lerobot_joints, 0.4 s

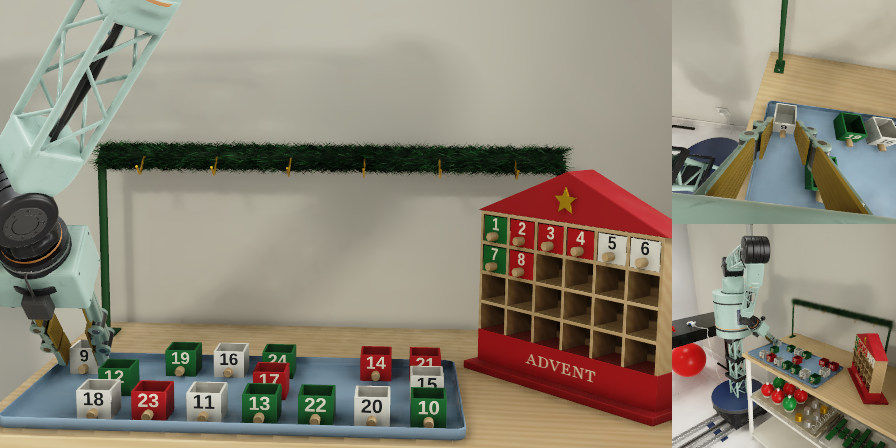R joints 26 74 145 109 42 -58, 376 70 48, 2 69 -72, 100 -2 0, 43. Torso joints 341. Base. Camera 796 -1362 448, -4 99 -15, 100 4 1
{"j1.pos": 25.9, "j2.pos": 73.9, "j3.pos": 144.7, "j4.pos": 109.5, "j5.pos": 42.1, "j6.pos": -58.1, "grip.pos": 24, "t1.pos": 341.4, "forward.pos": 0.0, "left.pos": 0.0, "turn_left.pos": 0.0}

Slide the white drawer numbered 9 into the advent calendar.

{"j1.pos": 26.6, "j2.pos": 70.8, "j3.pos": 145.5, "j4.pos": 106.5, "j5.pos": 41.0, "j6.pos": -54.9, "grip.pos": 19, "t1.pos": 341.5, "forward.pos": 0.0, "left.pos": -0.2, "turn_left.pos": 0.0}
